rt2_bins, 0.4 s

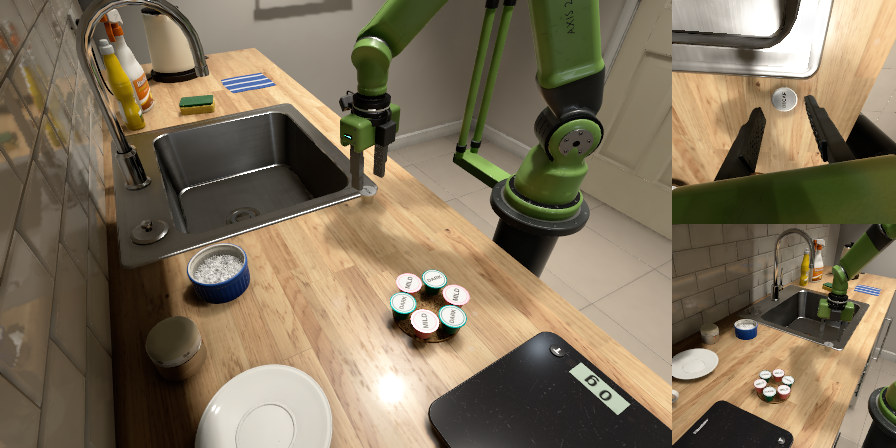R 267 -180 54, 0 0 -100, -95 -31 0, 52. Camera 591 347 457, -33 -69 -64, -89 45 -2

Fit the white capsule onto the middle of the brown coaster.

0 128 127 117 128 128 128 128
